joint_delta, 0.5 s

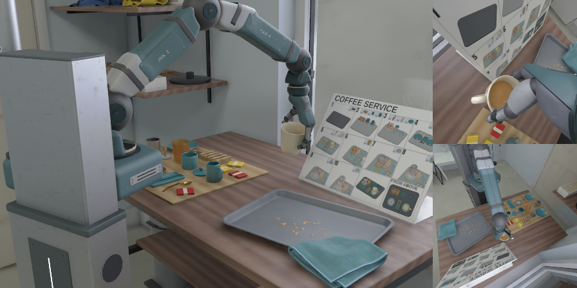R joints 26 44 77 57 86, 619 -230 157, 24 55 -80, -28 -75 -60, 85, tips 16 -2 124, 21 99 126, 4 96 126. Torso joints 623. Base. Camera -769 -852 586, 80 53 -29, 54 -84 -2

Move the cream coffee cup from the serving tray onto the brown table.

R461523456559751484t502539498i499488502m500489500
